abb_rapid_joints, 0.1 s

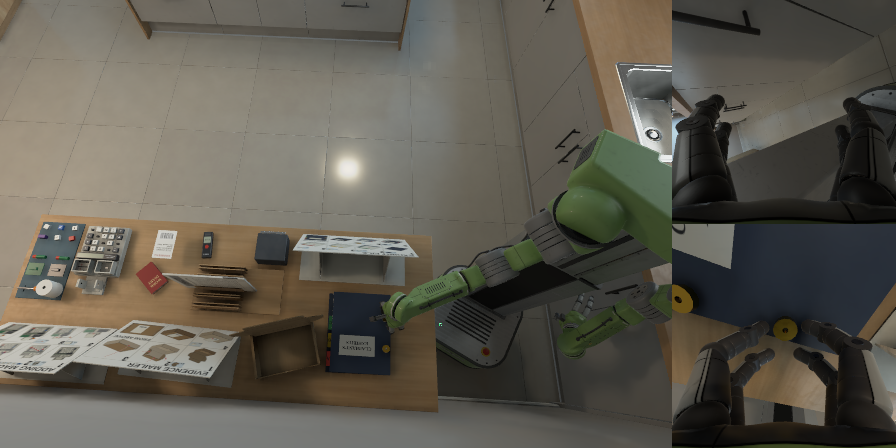R joints 38 -31 68 45 30 -98 124, 349 -405 820, 0 0 -100, -67 -74 0, 35, tips 18 -24 147, 18 27 147, -18 19 145, -18 -20 145. L joints -13 -39 18 58 40 -112 -137, -102 225 698, -81 13 -57, 58 -2 -82, 126, tips 19 74 147, 18 -74 146, -18 -74 147, -18 74 147. Torso joints 822. Base. Camera 596 -492 2199, -31 -19 -93, -52 85 0
T_ROB_R: MoveAbsJ [37.7,-31.0,67.5,45.3,30.1,-98.3,124.5], vmax, fine, tool0;
T_ROB_R: g_MoveTo 35.3;
T_ROB_R: Set_thumb [18.1,-23.9,146.9];
T_ROB_R: Set_index [18.4,27.4,146.5];
T_ROB_R: Set_middle [-18.4,18.9,145.1];
T_ROB_R: Set_ring [-18.4,-19.6,145.3];
T_ROB_L: MoveAbsJ [-13.1,-39.1,17.8,58.3,40.1,-112.3,-137.0], vmax, fine, tool0;
T_ROB_L: g_MoveTo 126.1;
T_ROB_L: Set_thumb [18.5,74.4,146.9];
T_ROB_L: Set_index [18.4,-74.3,146.2];
T_ROB_L: Set_middle [-18.4,-74.0,147.0];
T_ROB_L: Set_ring [-18.4,73.9,146.8];
Set_torso [821.9];
Set_base [0.0,0.0,0.0];

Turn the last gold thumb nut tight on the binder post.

T_ROB_R: MoveAbsJ [37.7,-31.0,67.5,45.3,30.2,-98.5,123.5], vmax, fine, tool0;
T_ROB_R: g_MoveTo 39.6;
T_ROB_R: Set_thumb [18.1,-26.9,146.0];
T_ROB_R: Set_index [18.4,29.6,147.0];
T_ROB_R: Set_middle [-18.4,25.9,146.1];
T_ROB_R: Set_ring [-18.4,-25.6,146.3];
T_ROB_L: Set_thumb [18.5,74.2,146.9];
T_ROB_L: Set_middle [-18.4,-73.9,147.0];
T_ROB_L: Set_ring [-18.4,73.8,146.9];
